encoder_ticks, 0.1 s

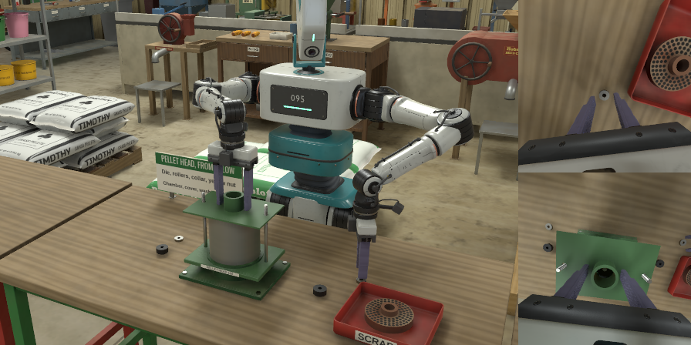R joints 99 -2 -92 49 98 -94 48, 559 11 221, 0 0 -100, -5 100 0, 76. L joints 98 62 -119 103 89 -67 -25, 433 346 43, 0 0 -100, 90 43 0, 44. Torso joints 382. Base. Camera 1768 793 879, -80 -47 -37, -50 87 -1
3177,2021,999,2601,3168,977,2595,76,3159,2758,691,3217,3056,1281,1768,44,382,0,0,2048

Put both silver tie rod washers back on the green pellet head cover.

3186,2019,1006,2596,3170,967,2594,76,3159,2758,691,3218,3056,1281,1768,44,382,0,0,2048
